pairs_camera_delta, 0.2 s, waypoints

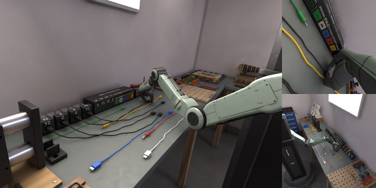R 48 39 1141, 24 72 65, -80 -23 55, 16, tips 20 32 148, 20 81 150, 8 52 89, -14 49 79. Base. Camera 425, 9 -94 -33

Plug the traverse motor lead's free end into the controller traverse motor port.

position x=+0 y=+2 z=+1 rotation rx=-0.2 ry=+0.1 rz=-0.1 grip=-4 thumb thumb_x=+0 thumb_y=+4 thumb_z=+0 index index_x=+0 index_y=-2 index_z=+0 middle middle_x=+0 middle_y=+0 middle_z=-1 ring ring_x=+0 ring_y=+0 ring_z=-1 | base forward=+0 left=+0 turn_left=+0.0
